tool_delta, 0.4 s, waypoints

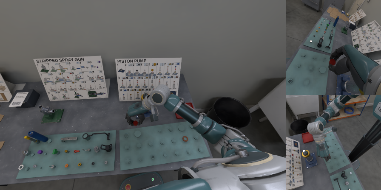R -38 611 252, -1 98 -22, -99 1 11, 17, tips 15 31 124, 24 62 125, 5 64 125, -10 43 56, -22 42 50. Base. Head -15 55. Camera 783, 0 82 57, 100 0 0

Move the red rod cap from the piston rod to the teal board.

R484501590500500500485t501515496i499493498m500492497r499499500l500500500 B500500500 E500500
